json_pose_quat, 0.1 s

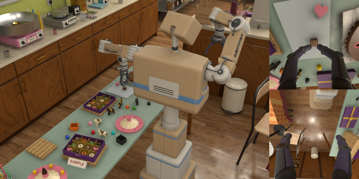R 385 -139 427, 0 0 -100, 0 100 0, 126, tips 0 -74 146, 0 74 147. L 269 539 59, 0 0 -100, 100 -9 0, 14, tips 0 16 146, 0 -15 146. Base. Camera -1415 -617 1298, 71 45 -54, 52 -85 -3
{"right": {"position": [0.385, -0.139, 0.427], "rotation": [0.001, 0.000, -1.000, 0.001], "gripper": 0.126, "thumb": [0.000, -0.074, 0.146], "index": [0.000, 0.074, 0.147]}, "left": {"position": [0.269, 0.539, 0.059], "rotation": [0.001, 0.737, 0.675, 0.000], "gripper": 0.014, "thumb": [0.000, 0.016, 0.146], "index": [0.000, -0.015, 0.146]}, "base": [0.000, 0.000, 0.000]}

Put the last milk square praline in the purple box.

{"right": {"position": [0.385, -0.139, 0.426]}, "left": {"position": [0.267, 0.540, 0.052], "rotation": [0.001, 0.735, 0.678, -0.001], "gripper": 0.018, "thumb": [0.000, 0.018, 0.146], "index": [0.000, -0.017, 0.146]}}
